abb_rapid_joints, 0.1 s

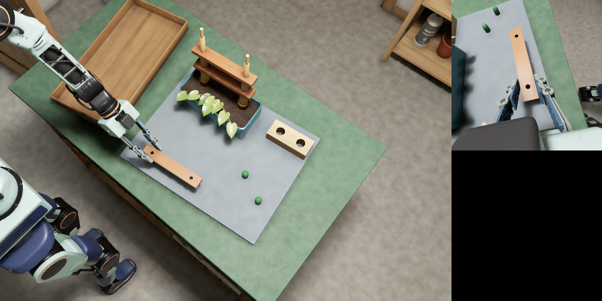R joints -16 44 -14 128 106 -30 -19, 407 -152 86, 6 -61 -79, -99 -11 0, 35. Torso joints 452. Base. Camera 181 -638 1276, 29 24 -93, 64 -76 0
MoveAbsJ [-15.8,44.1,-13.7,127.8,105.8,-29.8,-18.6], vmax, fine, tool0;
g_MoveTo 35.1;
Set_torso [451.6];
Set_base [0.0,0.0,0.0];

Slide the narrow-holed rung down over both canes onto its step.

MoveAbsJ [-11.6,38.8,-9.3,123.3,115.9,-36.5,-32.6], vmax, fine, tool0;
g_MoveTo 0.0;
